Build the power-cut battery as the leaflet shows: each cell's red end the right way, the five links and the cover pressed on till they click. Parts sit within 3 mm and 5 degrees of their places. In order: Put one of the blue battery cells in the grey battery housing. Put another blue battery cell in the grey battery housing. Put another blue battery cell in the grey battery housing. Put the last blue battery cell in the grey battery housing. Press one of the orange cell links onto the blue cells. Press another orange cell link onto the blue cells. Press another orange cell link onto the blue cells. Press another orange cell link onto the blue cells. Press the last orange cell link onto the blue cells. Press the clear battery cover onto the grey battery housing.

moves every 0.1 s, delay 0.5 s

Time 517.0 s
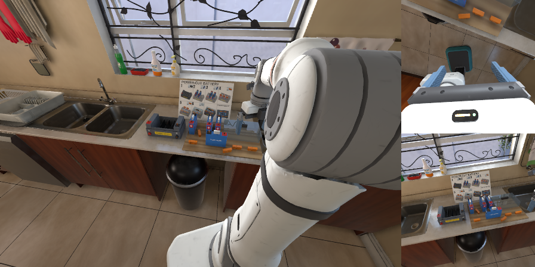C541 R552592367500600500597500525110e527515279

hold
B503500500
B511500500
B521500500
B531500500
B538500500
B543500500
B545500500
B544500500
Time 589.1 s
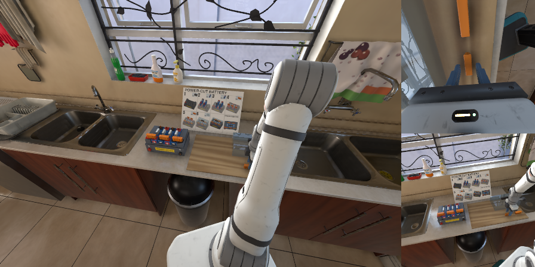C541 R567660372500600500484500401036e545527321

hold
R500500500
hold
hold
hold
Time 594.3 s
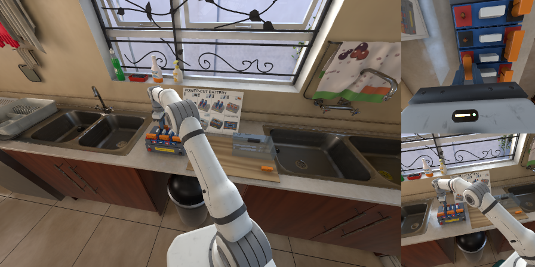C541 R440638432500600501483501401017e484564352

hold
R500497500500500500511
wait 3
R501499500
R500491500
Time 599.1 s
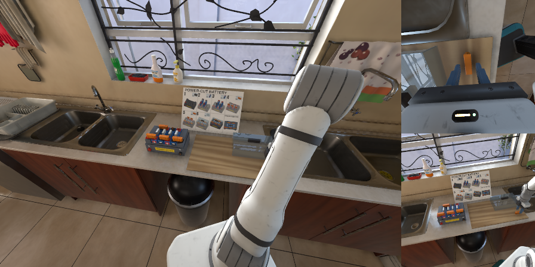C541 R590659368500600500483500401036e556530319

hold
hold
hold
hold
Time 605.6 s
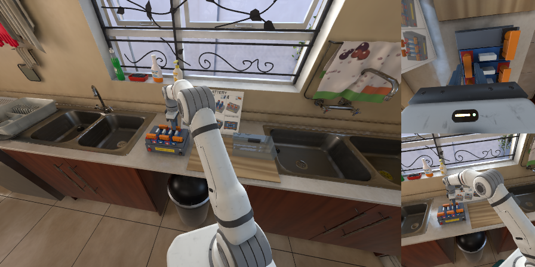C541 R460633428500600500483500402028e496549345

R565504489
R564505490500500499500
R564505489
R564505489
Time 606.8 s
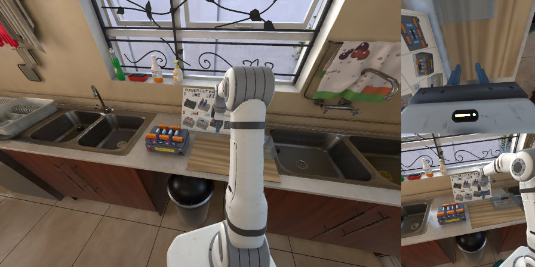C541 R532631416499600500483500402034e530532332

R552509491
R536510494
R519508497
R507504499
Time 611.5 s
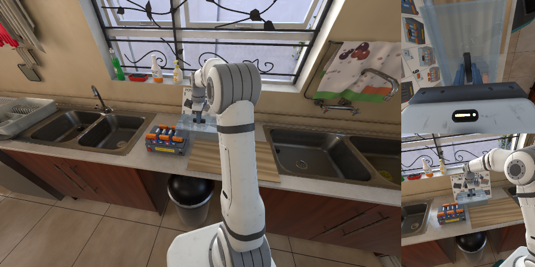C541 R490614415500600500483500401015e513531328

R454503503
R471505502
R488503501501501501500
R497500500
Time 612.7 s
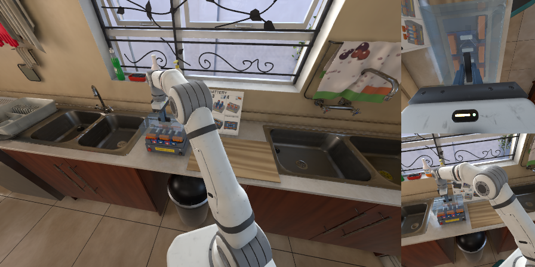C541 R448615418500600500483500401015e493543337

R501498500
hold
hold
R499508500
R499518500
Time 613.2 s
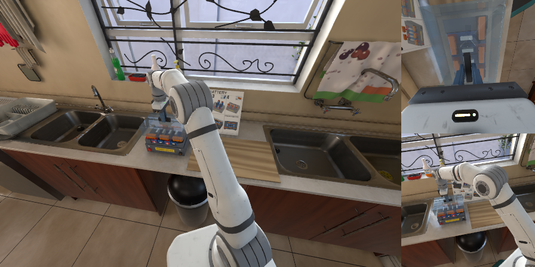C541 R449615418500600500483500401015e493543337

R499522500
R500519500
R500516499
R500516499
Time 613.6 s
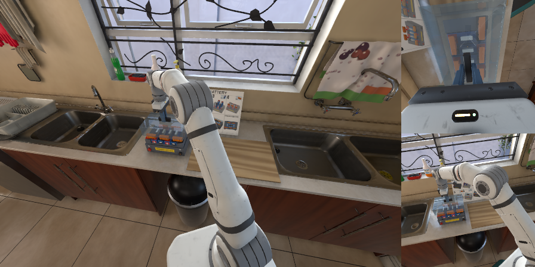C541 R449616418500600500483500401015e492544337

R500514500
R500513499
R501516499
R501519499
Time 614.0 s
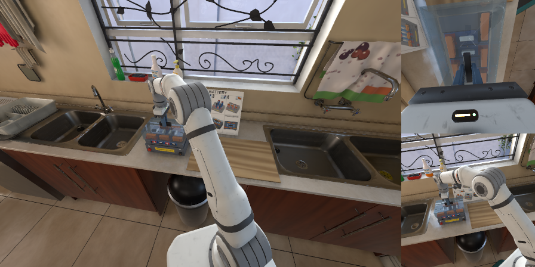C541 R448625418500600500483500401015e492545339

R501516500
hold
hold
R501506500
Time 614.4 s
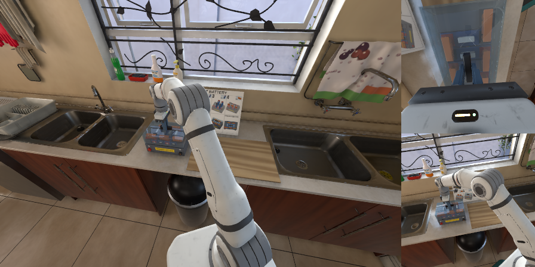C541 R448632418500600500483500401015e491547340

R501498500
R501496500
hold
hold
R501496500500500500510
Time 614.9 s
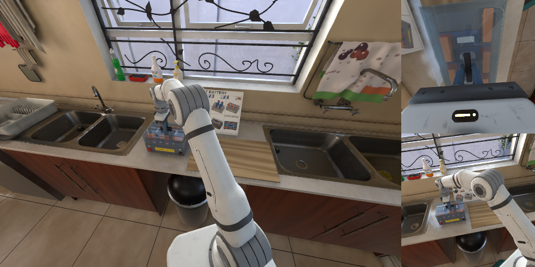C541 R448632419500600500483500401015e491547341

hold
hold
hold
R500497500
R500490500
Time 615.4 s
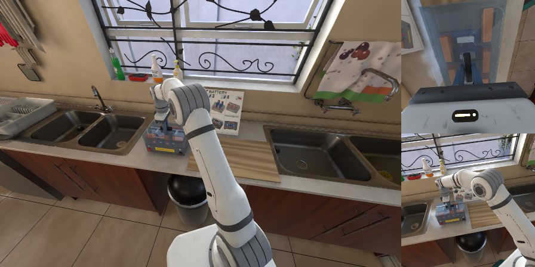C541 R448632418500600500483500401015e491546340

R500478499500500500540
R500466498500500500540
R503461494500500500536
R508461487
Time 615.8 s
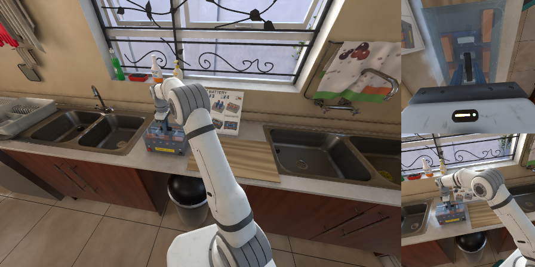C541 R448630418500600500483500401025e491546339

R513468479
R516477471
R516486470
R513491477
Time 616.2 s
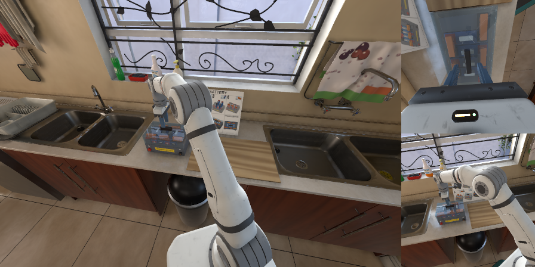C541 R449618417500600500483500401052e493543336

R508495487
R503498495
hold
hold
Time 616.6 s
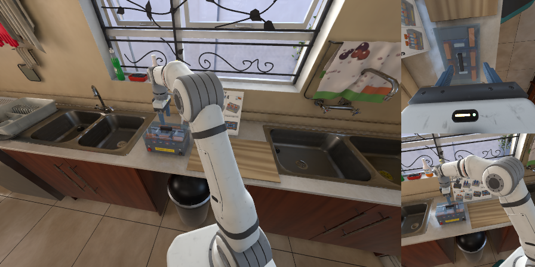C541 R455607407499600501483501401070e499533326

hold
hold
hold
R499501500
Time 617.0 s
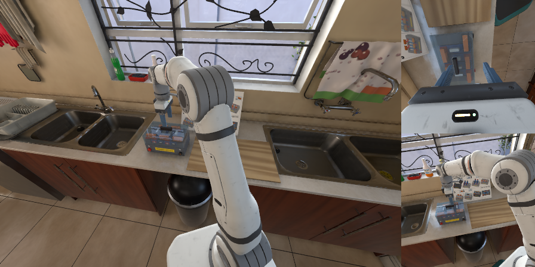C541 R457606403500600500483500401070e501530322

hold
hold
hold
hold
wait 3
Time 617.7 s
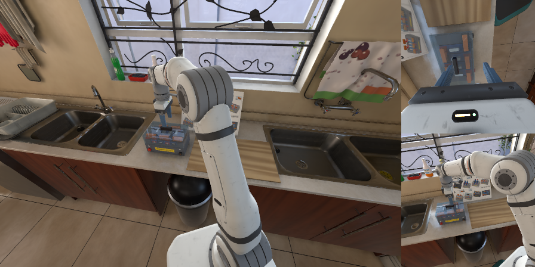C541 R457606403500600500483500401070e501530323

hold
hold
hold
hold
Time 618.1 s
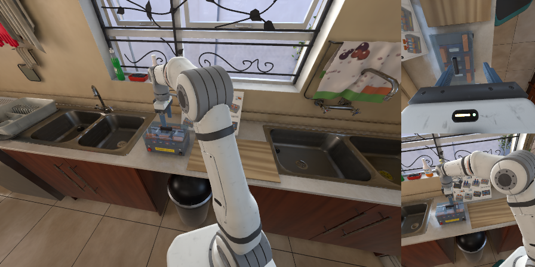C541 R457606403500600500483500401070e501530323

hold
hold
hold
hold
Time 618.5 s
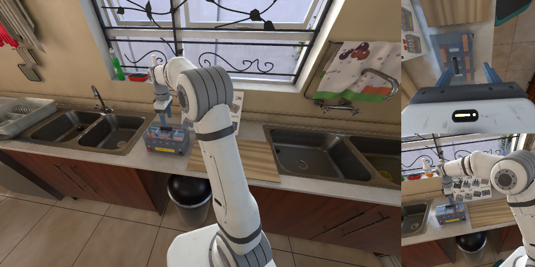C541 R457606403500600500483500401070e501530323

done
